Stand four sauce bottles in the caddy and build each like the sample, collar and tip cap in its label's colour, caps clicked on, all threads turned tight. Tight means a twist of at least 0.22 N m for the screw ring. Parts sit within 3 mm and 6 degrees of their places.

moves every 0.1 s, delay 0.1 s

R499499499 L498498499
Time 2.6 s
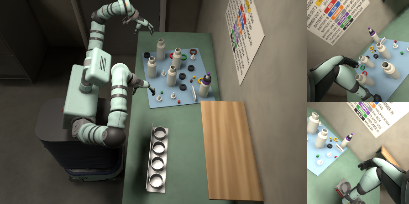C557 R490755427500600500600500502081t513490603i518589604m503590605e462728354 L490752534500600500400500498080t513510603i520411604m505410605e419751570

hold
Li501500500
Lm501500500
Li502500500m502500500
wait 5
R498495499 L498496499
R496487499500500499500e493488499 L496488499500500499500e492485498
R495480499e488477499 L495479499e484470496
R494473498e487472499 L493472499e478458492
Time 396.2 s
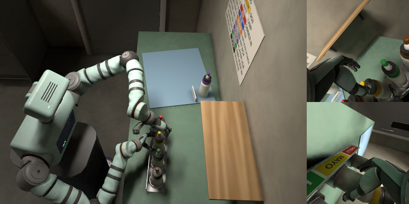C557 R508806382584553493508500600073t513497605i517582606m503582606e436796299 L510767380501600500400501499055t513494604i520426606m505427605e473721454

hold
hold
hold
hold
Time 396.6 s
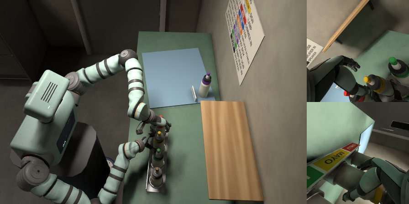C557 R509806382584553493508500600073t513497605i517582606m503582606e437796299 L510768381500600501400500491055t513494604i520426606m505427605e472720453

hold
hold
R499499499
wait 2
Ri501501500 L499500500500498499500
R499497500t500504500i501496500m500496500 L499507500500492499500
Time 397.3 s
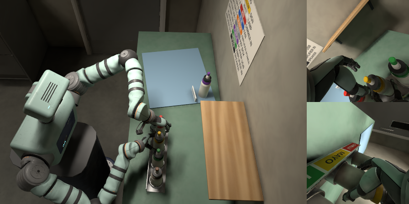C557 R509806381584553493508500600073t513497605i517582606m503582606e437796299 L510768381500600501400500491055t513494604i520426606m505427605e472720453

Ri500496500 L499514500500486500500
Rt500504500m500496500 L499517500499483500500
R499498499t500503500i500497500m500496500 L499518500500482500500
Rt500504500i500497500m500495500 L498518500500482500500
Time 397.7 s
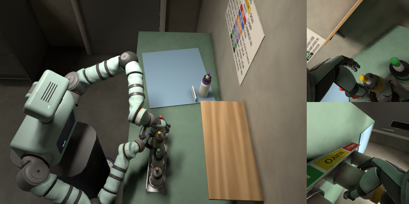C557 R509806381584553493508500600064t513501605i518578606m503578606e437795299 L510775382500600500405500470055t513494604i520426606m505427605e473719446

R499498500i500496500m500495500 L498518500500482499500
Rt500503500i500497500m500495500 L499517500500483499500
Rt500503500i500496500m500495500 L499513500500486500500
Rt500503500m500495500 L499507500500492500500
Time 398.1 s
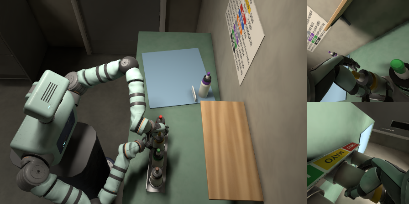C557 R509806381584553493508500600056t513505605i518574606m503572606e437795299 L510783381500600500416500445055t513494604i520426606m505427605e474719438

Rt500500499i500496500m500500499
Rt500499500
Rt500505500m500497499
Rt501520499i500490499m501492499
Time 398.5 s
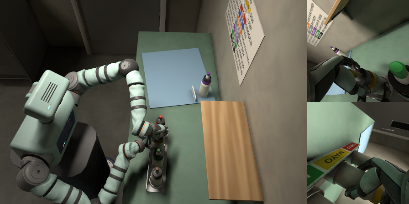C557 R509806381584553493508500600054t513505605i518571606m503571605e437795299 L510784381500600500419500442055t513494604i520426606m505427605e474720438

Rt502533494i500480497m501488498
Rt502536492i499477496m500487498 Lt500497500i500502500m500503500
Rt502536491i499476495m500485497 L498498499t500495500i500504500m500505500
L497498497t500495500i500504500
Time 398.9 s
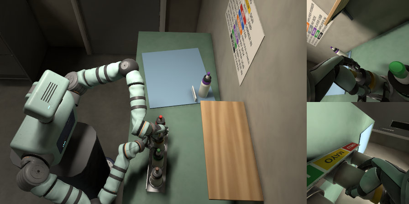C557 R509806381584553493508500600050t513508605i518570605m503570605e437795299 L510784381500600500419500442053t513493604i520427606m505428605e474719437

Lt499495500i500504500m500505500
Rt503536491 Lt499495500i500504500m500505500
L499499500i500504500m500505500
Lt500496500i500505500m500502500
